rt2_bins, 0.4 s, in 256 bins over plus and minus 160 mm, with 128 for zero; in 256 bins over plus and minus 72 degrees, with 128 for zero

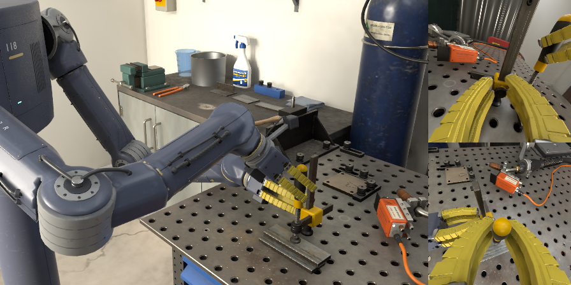R 758 -106 151, 68 27 -68, 42 -91 5, 19. L 774 -35 64, 74 -67 -5, -59 -70 40, 22. Camera 653 -954 618, -10 91 -39, 99 11 0

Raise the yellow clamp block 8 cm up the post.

0 128 128 128 128 128 128 255 131 132 123 78 170 122 255
